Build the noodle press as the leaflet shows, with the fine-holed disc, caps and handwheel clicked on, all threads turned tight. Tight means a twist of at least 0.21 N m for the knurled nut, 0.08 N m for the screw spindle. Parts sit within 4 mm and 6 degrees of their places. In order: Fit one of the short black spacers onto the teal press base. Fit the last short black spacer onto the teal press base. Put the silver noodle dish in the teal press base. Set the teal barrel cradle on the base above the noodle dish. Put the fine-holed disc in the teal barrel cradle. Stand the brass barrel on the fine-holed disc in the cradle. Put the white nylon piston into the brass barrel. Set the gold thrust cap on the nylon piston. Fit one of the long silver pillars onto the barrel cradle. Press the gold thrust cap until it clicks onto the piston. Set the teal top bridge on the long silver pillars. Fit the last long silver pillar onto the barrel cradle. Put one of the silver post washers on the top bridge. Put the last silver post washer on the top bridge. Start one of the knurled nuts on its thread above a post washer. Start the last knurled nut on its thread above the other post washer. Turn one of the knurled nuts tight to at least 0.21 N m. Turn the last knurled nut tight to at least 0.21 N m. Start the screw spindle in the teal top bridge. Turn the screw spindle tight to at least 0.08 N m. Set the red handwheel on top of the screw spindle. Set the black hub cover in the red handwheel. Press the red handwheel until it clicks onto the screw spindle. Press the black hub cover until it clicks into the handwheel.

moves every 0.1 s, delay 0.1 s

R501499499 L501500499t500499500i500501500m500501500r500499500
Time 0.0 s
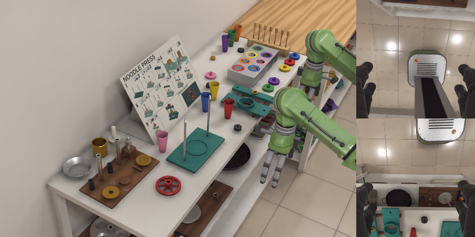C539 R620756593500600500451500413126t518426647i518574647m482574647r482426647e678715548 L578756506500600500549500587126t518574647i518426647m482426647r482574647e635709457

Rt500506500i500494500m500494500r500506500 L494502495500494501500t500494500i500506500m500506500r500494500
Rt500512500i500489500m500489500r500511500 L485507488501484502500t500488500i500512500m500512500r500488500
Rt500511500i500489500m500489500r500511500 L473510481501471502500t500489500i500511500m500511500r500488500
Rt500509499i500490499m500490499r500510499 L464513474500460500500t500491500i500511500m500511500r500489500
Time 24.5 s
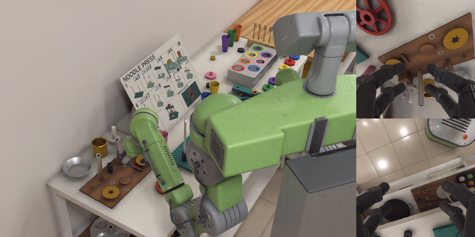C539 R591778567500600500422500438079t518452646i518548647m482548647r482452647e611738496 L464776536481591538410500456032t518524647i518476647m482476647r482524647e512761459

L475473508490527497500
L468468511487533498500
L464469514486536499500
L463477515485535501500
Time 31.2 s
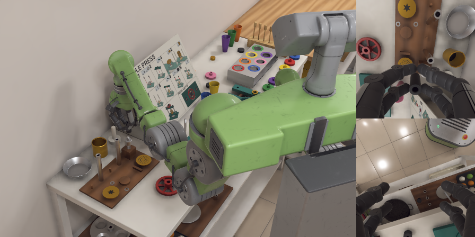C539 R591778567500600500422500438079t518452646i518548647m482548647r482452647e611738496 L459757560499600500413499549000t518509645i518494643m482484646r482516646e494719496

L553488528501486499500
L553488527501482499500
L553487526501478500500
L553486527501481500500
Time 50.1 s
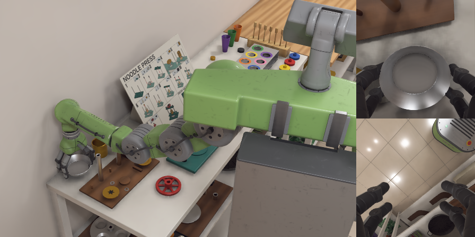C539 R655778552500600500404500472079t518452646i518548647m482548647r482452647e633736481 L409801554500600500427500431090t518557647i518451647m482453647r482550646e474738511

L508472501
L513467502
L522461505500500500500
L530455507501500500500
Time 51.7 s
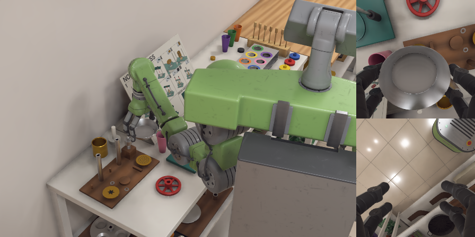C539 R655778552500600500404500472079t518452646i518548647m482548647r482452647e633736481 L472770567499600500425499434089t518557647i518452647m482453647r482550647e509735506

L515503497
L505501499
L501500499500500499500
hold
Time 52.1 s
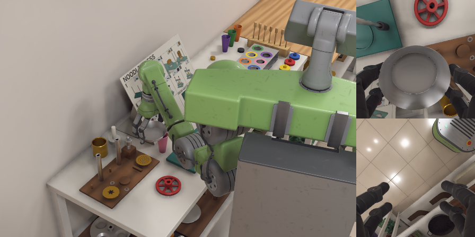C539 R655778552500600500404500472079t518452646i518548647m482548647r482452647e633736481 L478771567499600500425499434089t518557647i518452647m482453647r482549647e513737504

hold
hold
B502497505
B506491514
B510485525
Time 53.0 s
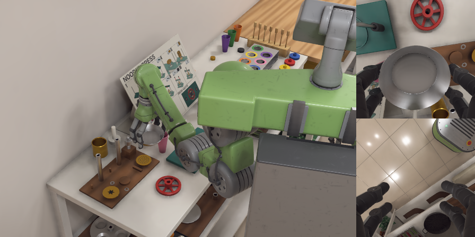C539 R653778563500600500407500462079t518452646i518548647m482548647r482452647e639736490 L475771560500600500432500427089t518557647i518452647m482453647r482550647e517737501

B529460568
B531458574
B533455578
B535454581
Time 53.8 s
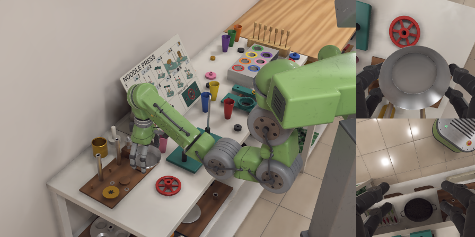C539 R634778608500600500432500427079t518452646i518548647m482548647r482452647e651736536 L474771530500600500469500405089t518557647i518452647m482453647r482549647e536737494

B533456577
B531459572
B528462565
B524466558
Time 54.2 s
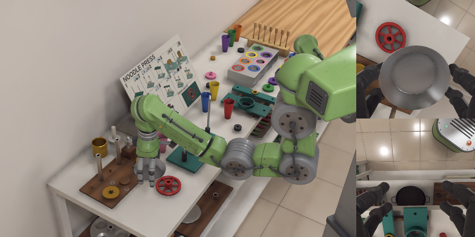C539 R617778627500600500450500413079t518452646i518548647m482548647r482452647e650736561 L478771516500600500491500400089t518557647i518452647m482453647r482549647e547737494

B520471551
L500499498 B516476541
B513481531
B509488521
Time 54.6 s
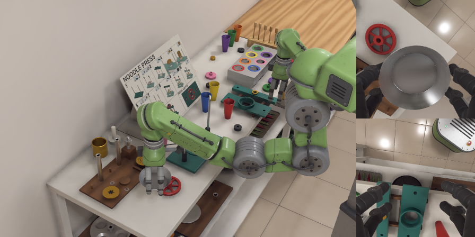C539 R603778638500600500463500407079t518452646i518548647m482548647r482452647e646736576 L483771506500600500506500400089t518557647i518452647m482453647r482549647e554737495

B504494510
hold
hold
hold
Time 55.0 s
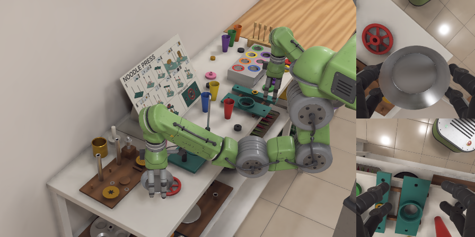C539 R599778640500600500467500406079t518452646i518548647m482548647r482452647e644736581 L484771504500600500510500400089t518557647i518452647m482453647r482549647e556737496

hold
hold
R492502506500497500500 L498496512
R482505512500493500500 L494492524500501500500e491490509
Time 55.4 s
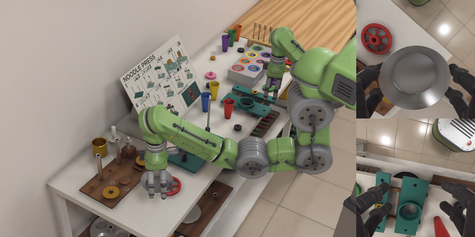C539 R599778640500600500467500406079t518452646i518548647m482548647r482452647e644736581 L484771504500600500510500400089t518557647i518452647m482453647r482549647e556737496

R470508519500485501500 L490488539500502500500e488481515
R463512524500478501500e485500515 L487486550499503501500e484478520
R461518524500475501500 L487485557r500496500e482477524
R465523521500477500500e482498516 L489486559500502501500e482475526
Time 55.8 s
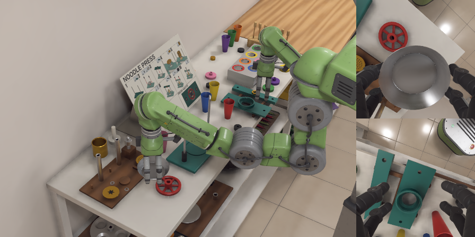C539 R588781647500600500486500401079t518452646i518548647m482548647r482452647e636735589 L480767519500600499507499400089t518557647i518452647m482453647r482550647e551730501

R476523515501484500500e487498510 L491486560500501501500e483477528
R488520508501492500500 L494486561
R496512502501497501500 L498488561500499502500
Re498510502 L501490562
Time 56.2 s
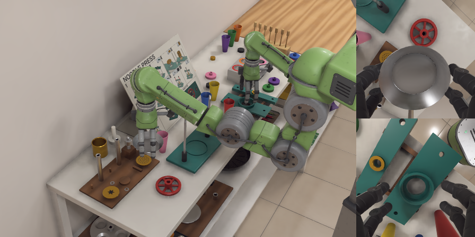C539 R577791654501600499510499400079t518452646i518548647m482548647r482452647e628733596 L475762544500600497506497400090t518557647i518451647m482453647r482549647e543721513

L507490561501498502500
L513488559501497501500
Re498503503 L521485554500497501500
L529482546500498501500
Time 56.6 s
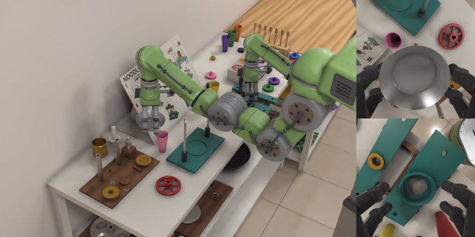C539 R576792654500600500510500401079t518452646i518548647m482548647r482452647e628735595 L477759570498600497509497400090t518557647i518451647m482453647r482549647e539717527

Re499501502 L540478533500498500500e517481515
R502499499500500500500e499501502 L548475521500499499500e523479506
L553478509500499498500
L554486502500500497500
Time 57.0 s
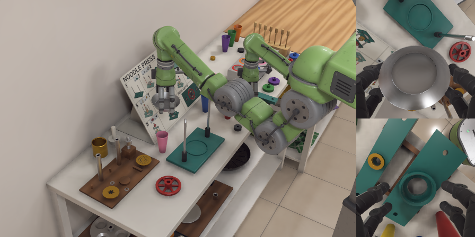C539 R576792654500600500510500401079t518452646i518548647m482548647r482452647e628736596 L492750585498600496512496401090t518557647i518451647m482453647r482549647e546709534

L548500497500500497500
L540514495500501497500
L530529494
L522540494
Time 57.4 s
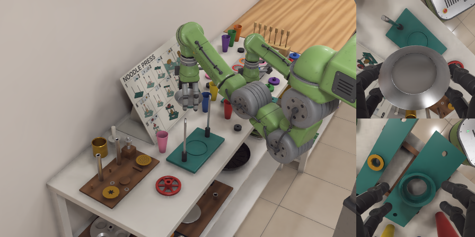C539 R577792654500600500510500401079t518452646i518548647m482548647r482452647e628736596 L512749585501600496511496401089t518557647i518451647m482453647r482549647e557711530

L515547495499500498500e509533494
L509546496e506526494
Re499498501 L504535498
L502522499
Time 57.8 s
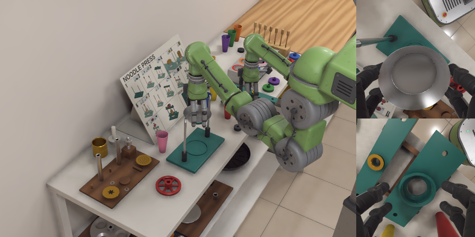C539 R576792654500600500510500401079t518452646i518548647m482548647r482452647e628737596 L519768583503600495511495401089t518557647i518451647m482453647r482549647e562724526

L501510499501500500500
hold
hold
hold
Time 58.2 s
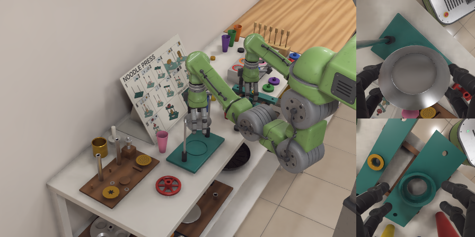C539 R576792654500600500510500401079t518452646i518548647m482548647r482452647e628736596 L519774583503600496511495401089t518557647i518451647m482453647r482549647e563728525

hold
hold
R500498499 L500499499
hold
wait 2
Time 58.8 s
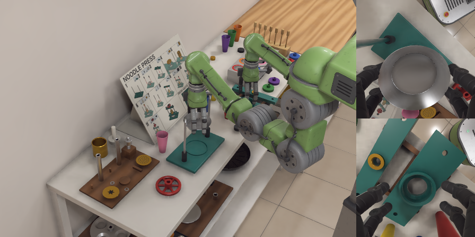C539 R576792654500600500510500401079t518452646i518548647m482548647r482452647e627736596 L519774583503600496511496401089t518557647i518451647m482453647r482549647e563728525

R501509498 L501508497499500499500
R500518497 L500518495497500498500
R500520497 L500525496
R500514499 L500525498
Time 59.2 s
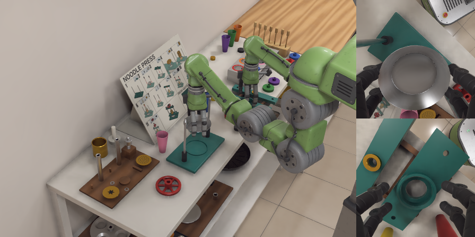C539 R576796653500600500510500401079t518452646i518548647m482548647r482452647e628737595 L519778582504600494511494401089t518557647i518451647m482453647r482549647e562729526

R501508499 L501526499500500500500
L501525499
L501525499
L501525499
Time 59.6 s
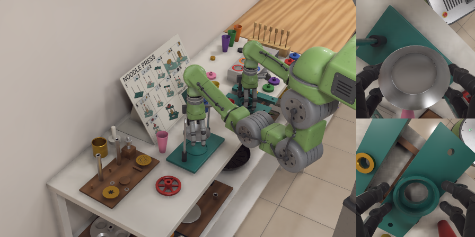C539 R576800653500600500510500401079t518452646i518548647m482548647r482452647e628739595 L519789582505600493511492401089t518557647i518451647m482453647r482549647e562735525

L500523499
L500519499
L501513499
L501508499
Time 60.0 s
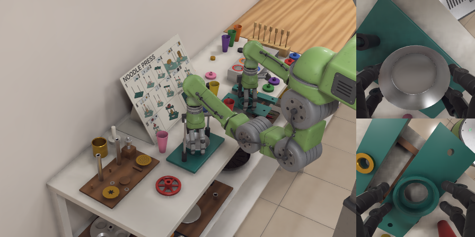C539 R576800653500600500510500401079t518452646i518548647m482548647r482452647e628739595 L519799582505600493511492401089t518557647i518451647m482453647r482549647e562740525

Ri500501500
L501503499
hold
hold
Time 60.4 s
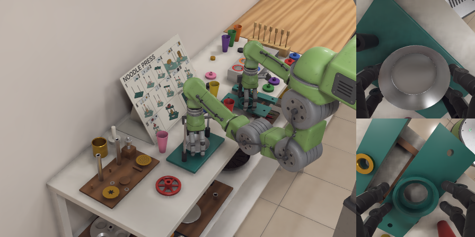C539 R576800653500600500510500401079t518452646i518548647m482548647r482452647e628739595 L519800582505600494511493401089t518557647i518452647m482454647r482549647e563741525

Rr500499500 L501501498501500500500
L501501498503500500500
L501500498503500500500
hold
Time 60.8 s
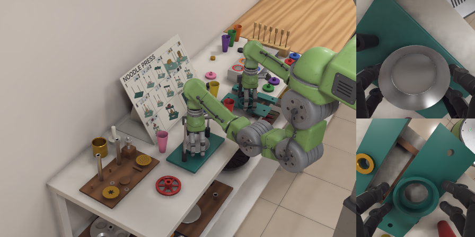C539 R576800653500600500510500401080t518452646i518548647m482548647r482452647e628739595 L519801582504600497511496401089t518557647i518452647m482454647r482549647e563742523

hold
hold
Lt500500501i500502500m500499500r500498500
Lt500503500i500495500m500493500r500504500
Lt500505500i500488500m500486500r500511500
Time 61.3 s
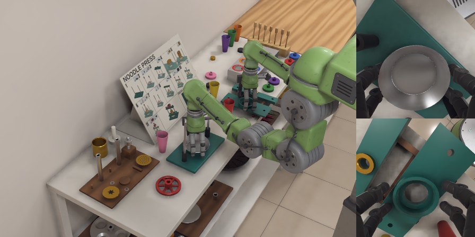C539 R576800653500600500510500401080t518452646i518548647m482548647r482452647e628739595 L519801582504600498511497401090t518557647i518452647m482454647r482549647e564743523

Lt500505500i500487500m500485500r500513500
Lt500503499i500489499m500489499
Li500495499m500495499
Li500498500
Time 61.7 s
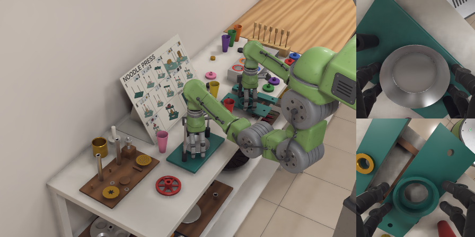C539 R576800653500600500510500401080t518452646i518548647m482548647r482452647e628739595 L519801582504600498511497401108t518562647i518439647m482439647r482561647e564743523

Ri500499500 Lt500501500
hold
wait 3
Rt500505500i500494500m500495500r500505500
Rt500511500i500489500m500489500r500511500
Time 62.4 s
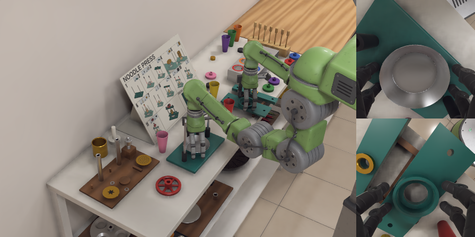C539 R576800653500600500510500401079t518452646i518548647m482548647r482452647e628739595 L519801582504600498511497401111t518563647i518436647m482437646r482562647e564743523

Rt500503500i500494500m500495500r500506500
Rt500513499i500480498m500481498r500520498
Rt500524495i500465491m500466491r500535491
Rt500530492i500458486m500458486r500542486
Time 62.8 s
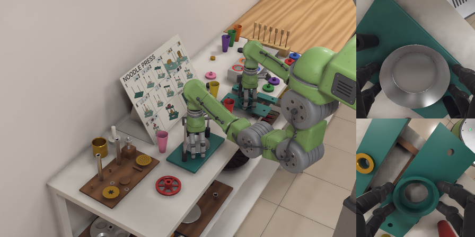C539 R576800653500600500510500401061t518461646i518539646m482538647r482461646e628739595 L519801582504600498511497401111t518563647i518436647m482437646r482562647e564743523

Rt500521495i500469491m500468491r500531491
Rt500514497i500477495m500478495r500523495
Rt500509498i500484497m500484497r500516497
Rt499506499i500489498m500489498r500511498
Rt499504500i500491499m500492499r500509499
hold
Rt500508499i500486498m500487498r500514498 L501498500
Rt500510498i500484497m500485497r500516497 L501489500
Rm500484497 L501477499
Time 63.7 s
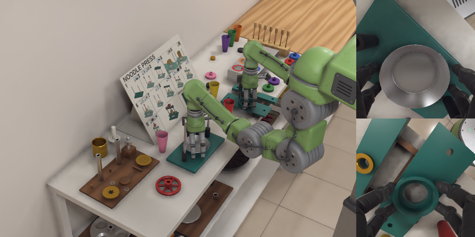C539 R576800653500600500510500401058t518463646i518537646m482536646r482463646e628739595 L519800582504600498511497401111t518563647i518436647m482437646r482562647e564743523

Rm500485497 L500463500
Rt500508499i500486498m500486498r500514498 L500452500
Ri500487498m500487498r500513498e499501501 L499446502e495468507
R501499499t500507499m500488498 L499444504
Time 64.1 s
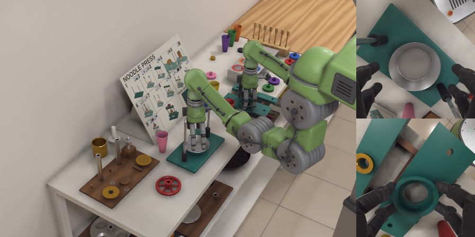C539 R576800653500600500510500401057t519463646i518537646m482536646r482463646e628739595 L519787582504600498511497401111t518563647i518437647m482437646r482563647e563737523

R501493500i500488498r500512498 L498444507500499500500
R501486499m500489498 L496445511
R501476495500501500500 L492450516500498499500
R501469488500504500500 L488457521
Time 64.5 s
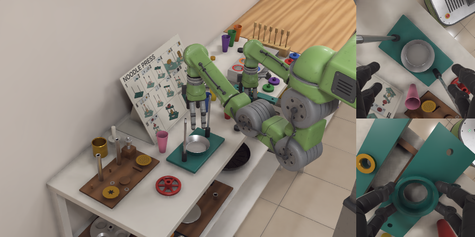C539 R576798653500600500510500401057t519463646i518537646m482536646r482463646e628739595 L517764585504600498512498401111t518563647i518437647m482437646r482563647e561722527

R502462477500509499500i500487498m500487498r500513498 L483473524500499499500
R501457468500515499500e501494492 L479487524501499500500e479479525
R498457460499524499500 L473502520501500500500
R495460454499533499500 L468511515
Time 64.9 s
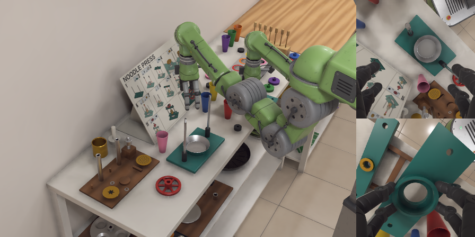C539 R577784645501600500498500400057t519463646i518537646m482536646r482463646e629737590 L510752595506600498513497401111t518563647i518436647m482437646r482563647e553709537

R490468450499540499500 L462517503501504501500
R485474449499545499500 L457517490502507502500
R480480448499546500500 L454515474502510503500
R475481448499545500500 L455513462502510503500
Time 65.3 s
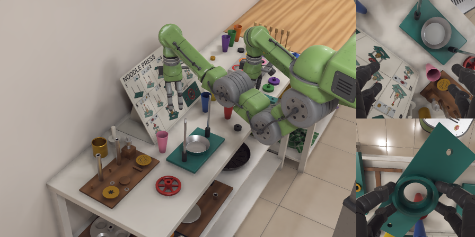C539 R573770626501600500447500415057t519463646i518537646m482536646r482463646e631729580 L495757598505600498508497400111t518563647i518436647m482437646r482563647e543708542

R472481448499540500500 L459511454501510503500
R470480450500534501500 L465510449501509502500
R469478453500527501500 L473510446501507502500
R468476455499522501500 L481510443500505502500
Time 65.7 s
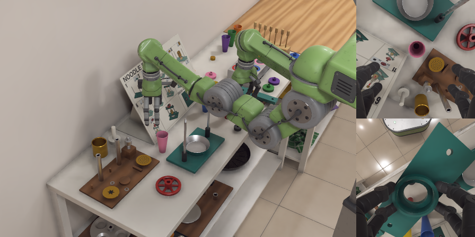C539 R561763605500600500409500458057t519463646i518537646m482536646r482463646e628720571 L477762581502600499494499400111t518563647i518436647m482437646r482563647e536712533

R468474456499517501500e475481489 L492510441500502502500
R468473457500513501500 L501511440500499501500
R468472458500510501500e471482488 L509512443500497501500
R468472459500508501500 L514511448500495500500
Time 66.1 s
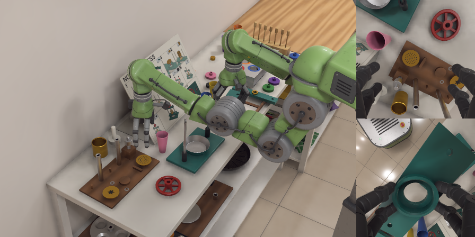C539 R547754587500600500401500483057t519463646i518537646m482536646r482463646e619711566 L472767556500600500490500400111t518563647i518436647m482437646r482563647e539719519

R472475464500506501500e472481489 L514509460499495500500
R477479472500504501500e476486490 L511506473499496500500
R486490483e484495494 L507503487
R494498492
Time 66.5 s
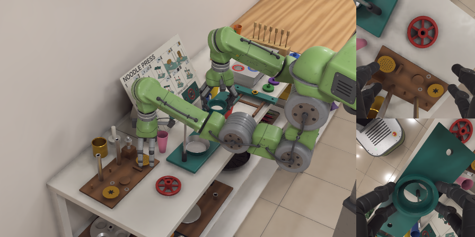C539 R534744571500600501400500493057t519463646i518537646m482536646r482463646e608704561 L476771539499600501496501400111t518563647i518437647m482437646r482563647e547725509

R499501498
hold
hold
hold
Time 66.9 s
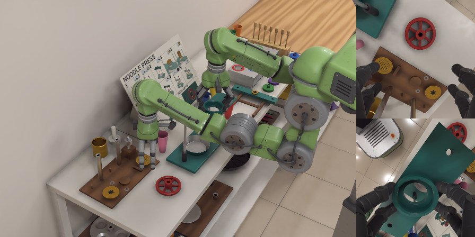C539 R532744570499600500400499493057t519463646i518537646m482536646r482463646e606704560 L477771538500600500497500400111t518563647i518436647m482437646r482563647e547725509

R502498499
hold
R503498500500501500500
L502499500
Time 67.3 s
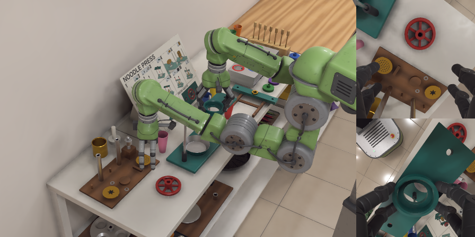C539 R532744569499600500400499493057t519463646i518537646m482536646r482463646e606704560 L477771538500600500497500400111t518563647i518436647m482437646r482563647e547725509

R503498500500500500500
hold
Ri501487498m501488498r501513498 L502499500
hold
R499499503
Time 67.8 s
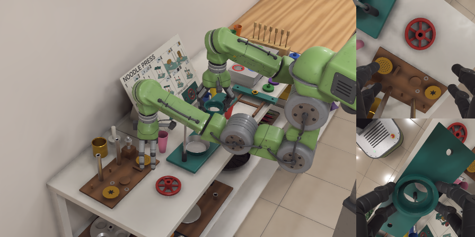C539 R532744569499600500400499493057t519463646i518537646m482536646r482463646e606704560 L477771538500600500497500400111t518563647i518436647m482437646r482563647e547725509

R493501509
R487503514
R485503517
R485503518
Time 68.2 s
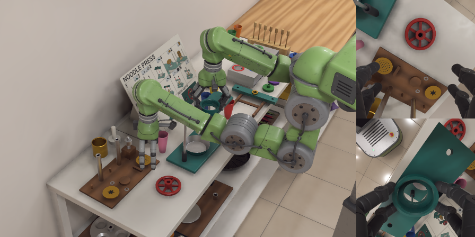C539 R528745574500600500400500493057t519463646i518537646m482536646r482463646e603703562 L477771538500600500497500400111t518563647i518436647m482437646r482563647e547725509

R485503517e482501511
R486503515
R488504514
R492503510500500501500
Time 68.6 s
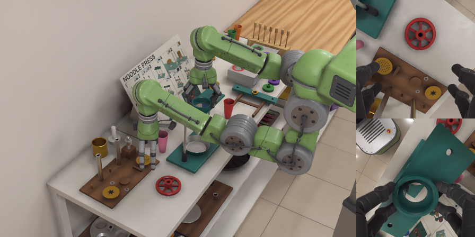C539 R521748581500600500400500493057t519463646i518537646m482536646r482463646e596703566 L477771538500600500497500400111t518563647i518436647m482437646r482563647e547726509

R498505504
R501504501
R503505499t499508499i501487498m501488498r501513498
R503503499i501487498m501488498r501513498
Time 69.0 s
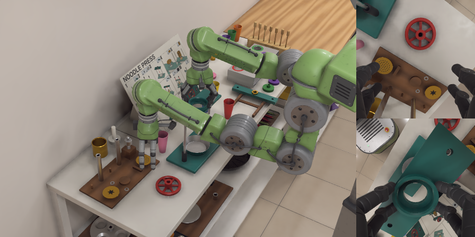C539 R519750583500600500400500493057t519463646i518537646m482536646r482463646e594704567 L477771538500600500497500400111t518563647i518436647m482437646r482563647e547726509

Ri501487498m501488498r501513498
Ri501487498m501488498r501513498
Ri501487498m501488498r501513498
Ri501487498m501488498r501514498
R502499500i501487498m501487498r501514498
R502501500i501487498m501487498r501514498
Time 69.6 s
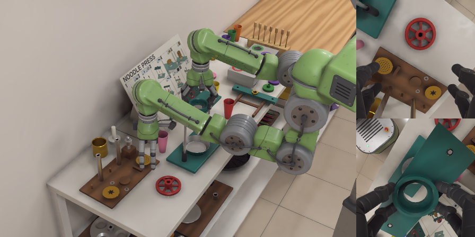C539 R520751583499600500400499493057t518463646i518537646m482536646r482463646e594705567 L477771538500600500497500400111t518563647i518436647m482437646r482563647e547726509

R502503500i501487498m501488498r501514498
R502504499i501487498m501488498r501514498
R502504499i501487498m501488498r501514498
R502504499i501487498m501488498r501513498
